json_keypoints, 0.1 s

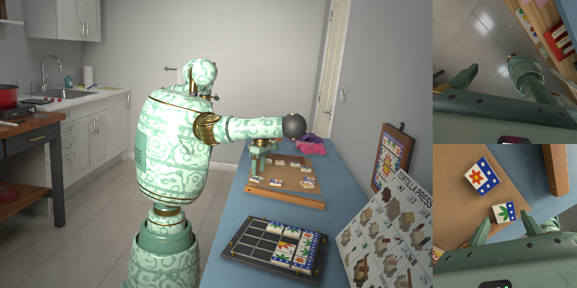R 355 -198 56, 0 0 -100, -88 -47 0, 66. L 320 340 166, 0 0 -100, 0 -100 0, 110. Base. Camera -489 -1419 569, 44 86 -26, 90 -44 7
{"right": {"points": [354.8, -197.8, 176.1, 393.3, -178.2, 56.2, 317.3, -218.3, 56.1]}, "left": {"points": [320.0, 339.6, 285.7, 320.2, 274.8, 165.6, 320.1, 404.8, 165.8]}, "base": [0.0, 0.0, 0.000]}

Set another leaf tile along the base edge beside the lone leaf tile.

{"right": {"points": [354.4, -194.9, 175.6, 393.0, -174.6, 55.8, 317.1, -214.8, 55.4]}, "left": {"points": [319.6, 339.5, 285.9, 319.8, 274.5, 165.8, 319.7, 404.5, 165.9]}, "base": [0.0, 0.1, 0.000]}
